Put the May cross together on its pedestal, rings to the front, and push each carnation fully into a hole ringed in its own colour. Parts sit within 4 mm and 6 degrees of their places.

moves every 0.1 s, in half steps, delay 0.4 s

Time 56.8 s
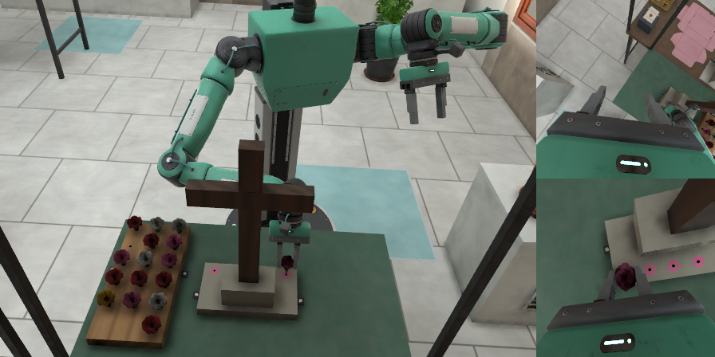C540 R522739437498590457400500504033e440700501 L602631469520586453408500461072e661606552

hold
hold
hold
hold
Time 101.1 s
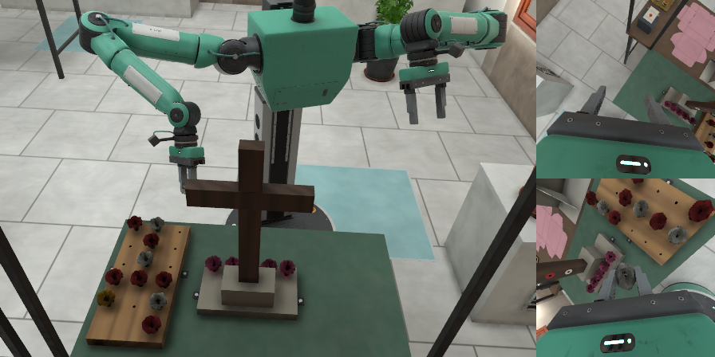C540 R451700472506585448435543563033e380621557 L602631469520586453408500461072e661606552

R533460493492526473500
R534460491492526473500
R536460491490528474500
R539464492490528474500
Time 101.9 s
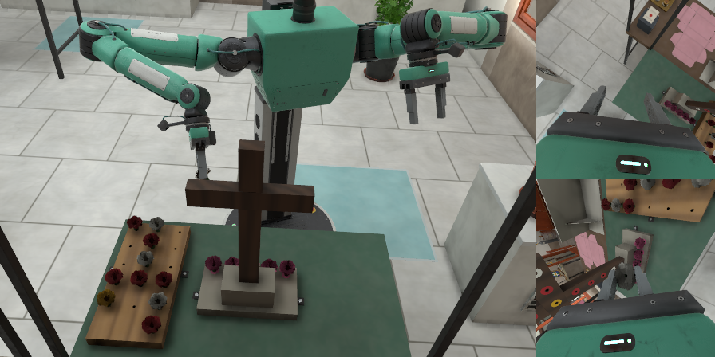C540 R463684469514574434485568572033e379628556 L602631469520586453408500461072e661606552

R548470487492528473500
R551472486490528474500
R553474485490528474500e557598408
R556476485490528474500
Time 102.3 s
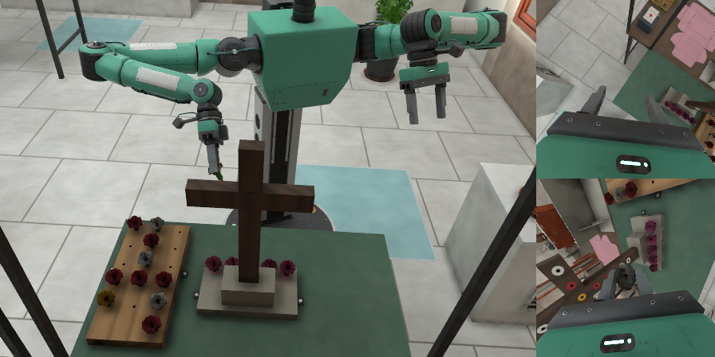C540 R472677466515566426513573567033e380641546 L602631469520586453408500461072e661606552

R557476487490526474500
R559478486492526473500
R559478483492528473500
R560480485490528474500e603550421
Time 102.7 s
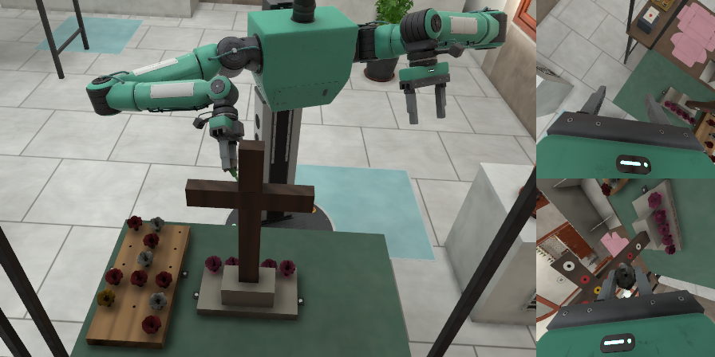C540 R482671462512559420540571558033e389661529 L602631469520586453408500461072e661606552

R560480485490528474500e589518429
R560480485490528474500e580492434
R559478486492526473500e574476439
R558480484492526473500e572474445
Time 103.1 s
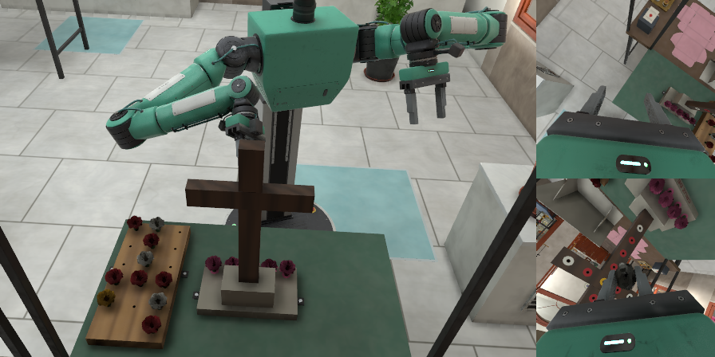C540 R494667459507552415564563544033e406676511 L602631469520586453408500461072e661606552

R557480483493526474500e574468448
R556480481491524475500e566464455
R552480478492524477500e558458459
R546484472492522477500e555454468
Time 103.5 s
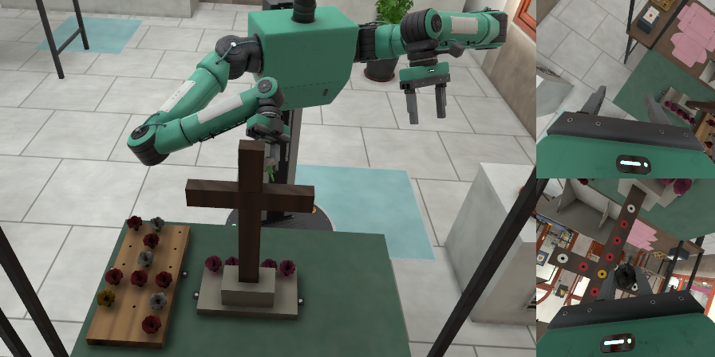C540 R507663455499546411582551525033e424677497 L602631469520586453408500461072e661606552

R541484466494520481500e542452472
R525488459495512487500e521454484
R509494458e502460495
R499498473499500498500e491480500
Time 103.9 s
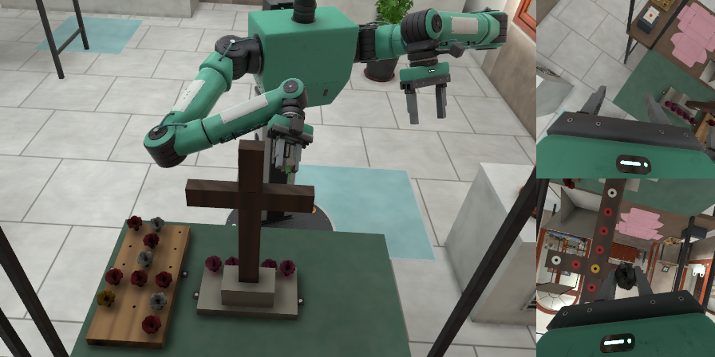C540 R518660450490541409593536506033e438669487 L602631469520586453408500461072e661606552

hold
hold
R500498504500500500500
R501498502
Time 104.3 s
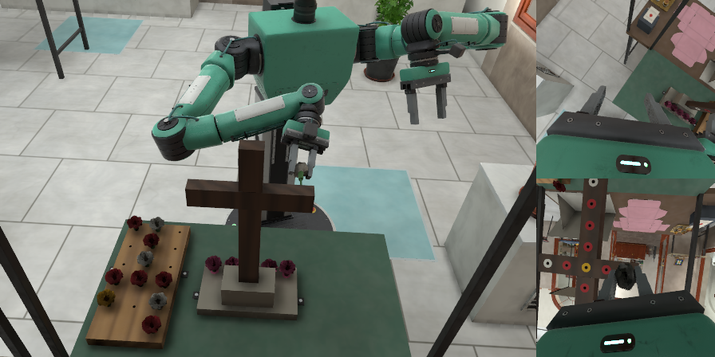C540 R524658442485539409596527496033e443659484 L602632469520586453408500461072e661606553

R500498496502500499500e500494500
R498498488e496482500
R498496483503500501500e497480499
R499498482e497482499
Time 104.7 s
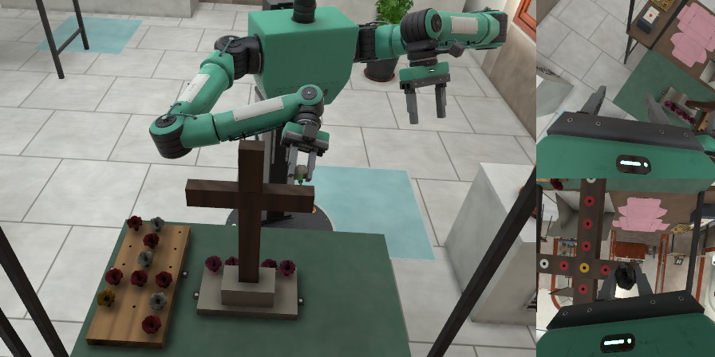C540 R524658441485539409596527496033e443659484 L602631469520586453408500461072e661606553

R500498479500500500500e496484500
R497498479e494484501
R497498479e496482500
R497498479e496482500
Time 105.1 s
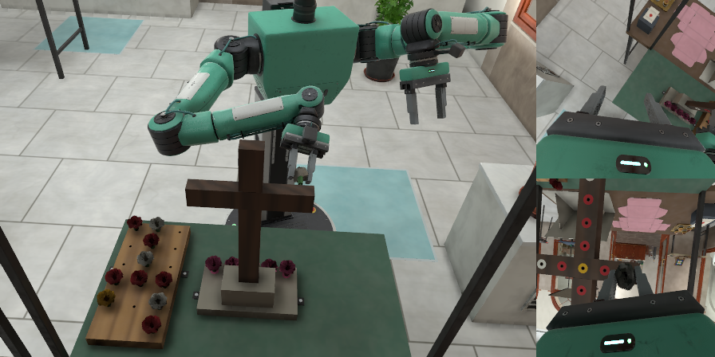C540 R524658438485540410596527496033e442656484 L602631469520586453408500461072e661606553

R499498482
hold
hold
hold
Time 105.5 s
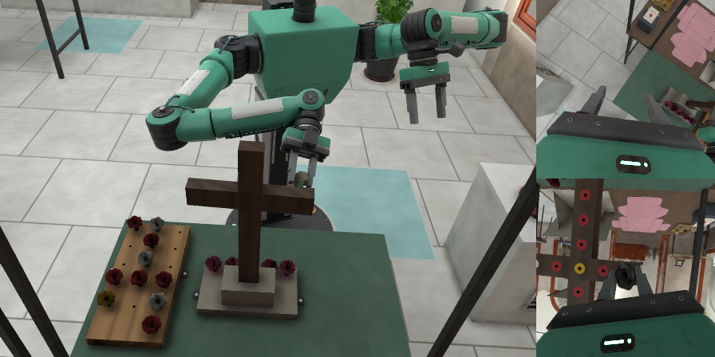C540 R524658434485541410596527496033e441652484 L602631469520586453408500461072e661606553

R499498485e498494501
R499498478e500486500
R497498474e498482501
R497500474e496482500
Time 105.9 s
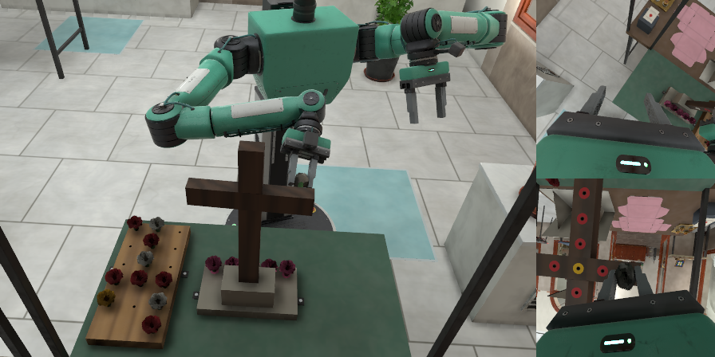C540 R524658433485541410596527496033e441651484 L602631469520586453408500461072e661606552

R499498473e498482501
R498500476e498488501
R498498480e498492501
Re498496501
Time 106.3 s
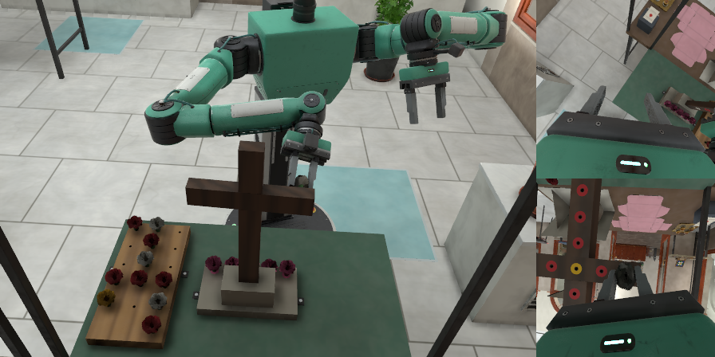C540 R523658430485541410596527496033e440648484 L602632469520586453408500461072e661607552

R498500492e496490502
R499500503e496484502
R499500503
R498498501
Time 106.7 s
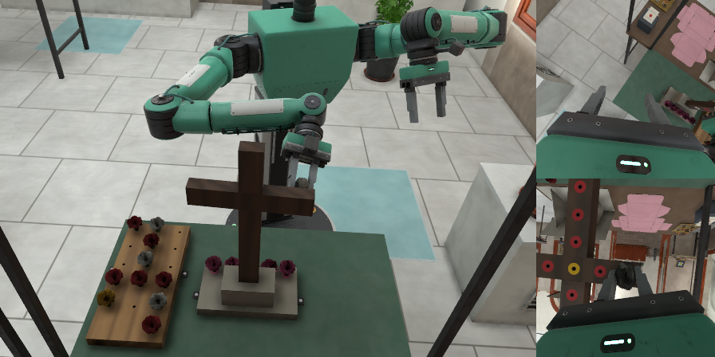C540 R523658429485541410596527496033e440645484 L602631470520586453408500461072e661606552

hold
hold
R499498498500500500510
hold
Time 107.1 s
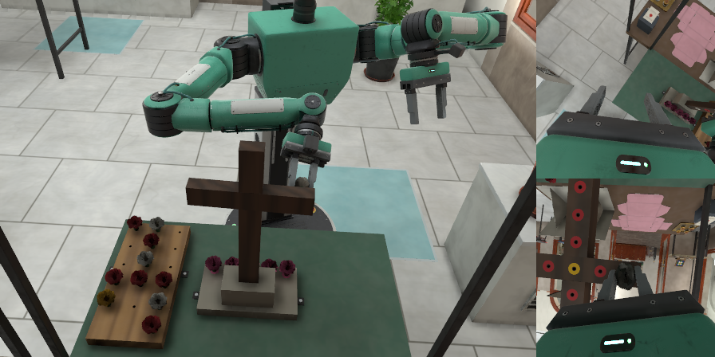C540 R524658429485541410596527496033e439642484 L602631469520586453408500461072e661606552

hold
hold
R500496509
R501498531e503478501
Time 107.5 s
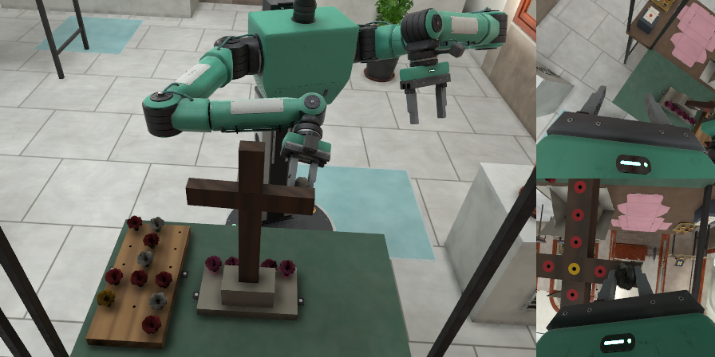C540 R523658429485541410596527496039e439643484 L602631469520586453408500461072e661606552

R499500557e497456504
R485512577507500501500e483442511
R464530584518502499511e467456518
R437550573529502498500e442494527
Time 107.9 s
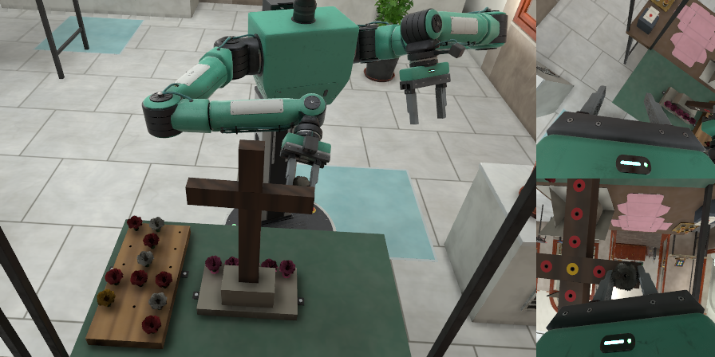C540 R523658429485541410596527496043e439643484 L602631469520586453408500461072e661606553

R420562553535500497500e423520538
R411572537538500498500e411528546
R411572533538500499500
R411570533538500499500
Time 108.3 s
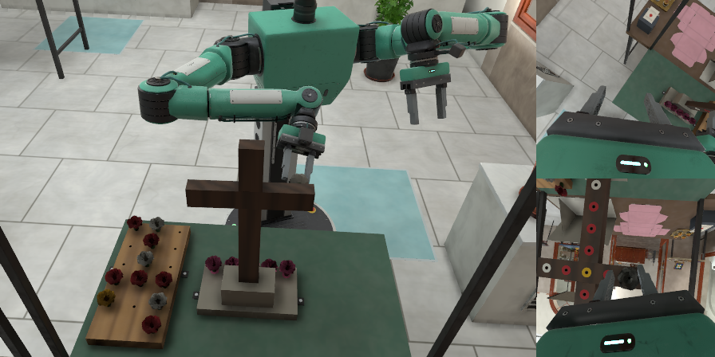C540 R520661442485545412596527497043e436633487 L602632469520586453408500461072e661606553

R413566532538500499500
R412564530538502499500
R411564526538502499500
R411562521539500497500
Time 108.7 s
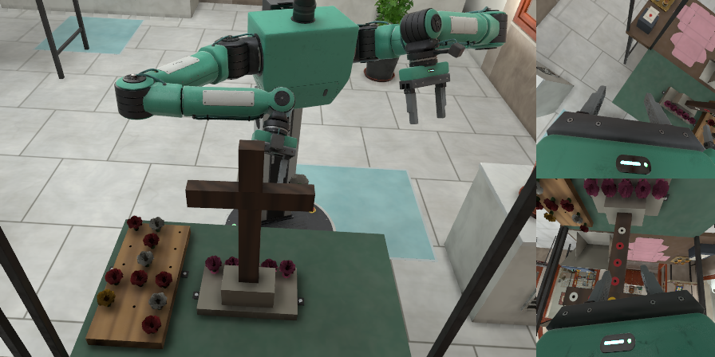C540 R503675451486566426597525504054e418637496 L602631469520586453408500461072e661606553

R415560519539500497500
R416558517538500498500
R416556517538500499500
R414554513538500499500
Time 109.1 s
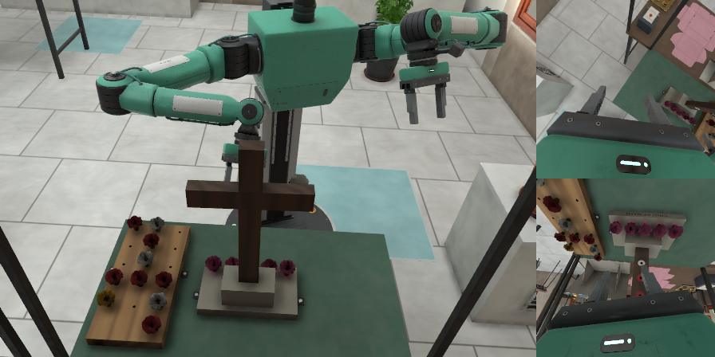C540 R484689457486584447597522510054e402643509 L602631469520586453408500461072e661606553

R416552509538500499500
R418552508538500498500
R418550508538500498500
R417548507538502499500
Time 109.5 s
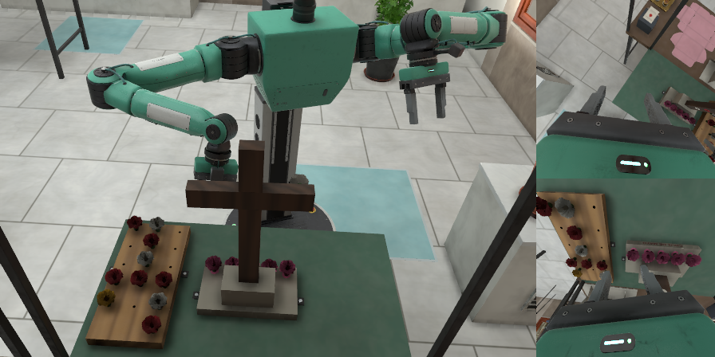C540 R466702460488595473597517516054e392646522 L602631469520586453408500461072e661606552

R419546506537500500500e505502488
R422548504536500499500e509502484
R424548503534500500500
R431552503531500499500
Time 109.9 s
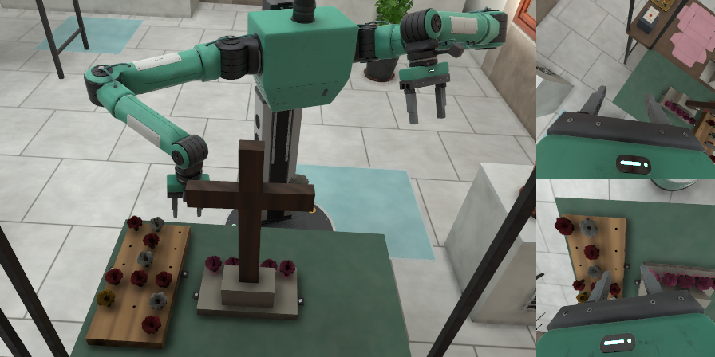C540 R448714461489599500598510520054e389648527 L602631469520586453408500461072e661606552

R441554505527500499500
R459554504519500501500
R479546503510500501500
R493526504
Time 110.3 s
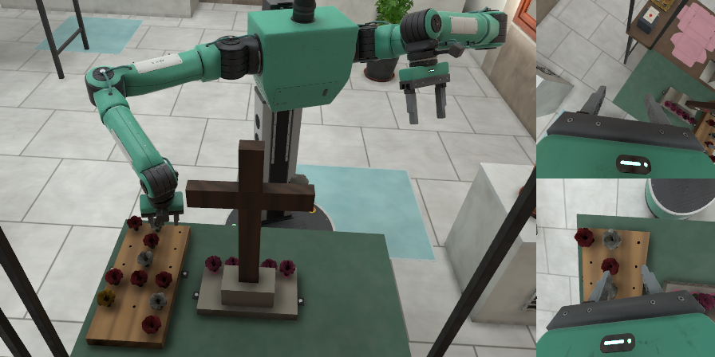C540 R430725462490596526598504521054e390649525 L602631469520586453408500461072e661606553

R499508503
hold
hold
R501508502
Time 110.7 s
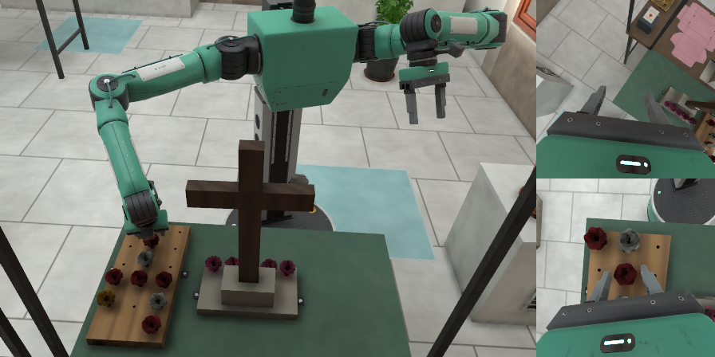C540 R421736462491591540598501521054e393652521 L602631469520586453408500461072e661606553

R501520502
R501524502
R502520499
R501512502
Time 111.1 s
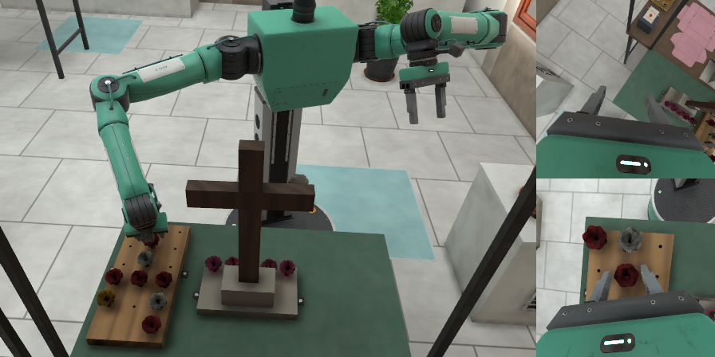C540 R421737462490591540598501521054e393652520 L602631469520586453408500461072e661606553

hold
hold
R501496502500500500472
hold
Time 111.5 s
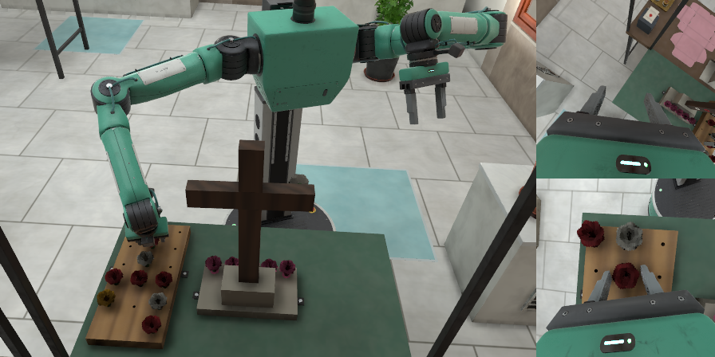C540 R421742462490591540598501521054e394654519 L602631469520586453408500461072e661606553

hold
hold
R501494502
R501474502
